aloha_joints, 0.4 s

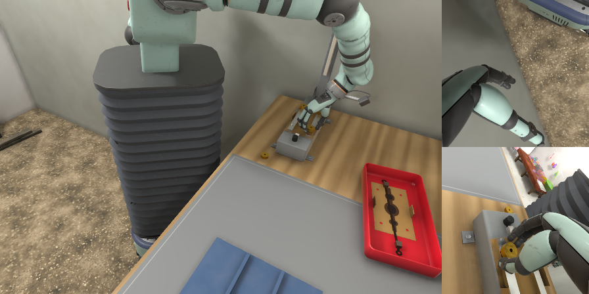R joints 88 35 -127 67 -66 89 -3, 421 -228 841, -1 0 -100, -100 -2 1, 28, tips 13 19 105, 20 60 105, 5 59 105. L joints -29 10 0 51 0 -31 0, -102 383 500, -68 30 -67, -70 0 71, 81, tips 13 10 103, 18 -89 104, 3 -89 105. Torso joints 310. Base. Camera -2 -906 1366, 15 75 -64, 98 -17 3
[-0.498, 0.171, 0.006, 0.891, 0.000, -0.533, -0.005, 1.00, 0.013, 0.010, 0.103, 0.018, -0.089, 0.104, 0.003, -0.089, 0.105, 1.535, 0.613, -2.208, 1.166, -1.153, 1.551, -0.050, 0.35, 0.013, 0.019, 0.105, 0.020, 0.060, 0.105, 0.005, 0.059, 0.105, 0.310, 0.000, 0.000, 0.000]

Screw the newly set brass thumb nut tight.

[-0.498, 0.171, 0.006, 0.891, -0.001, -0.533, -0.005, 1.00, 0.013, 0.010, 0.103, 0.018, -0.089, 0.104, 0.003, -0.089, 0.105, 1.531, 0.627, -2.200, 1.174, -1.138, 1.534, -0.008, 0.21, 0.013, 0.025, 0.104, 0.020, 0.055, 0.105, 0.005, 0.055, 0.105, 0.310, 0.000, 0.000, 0.000]
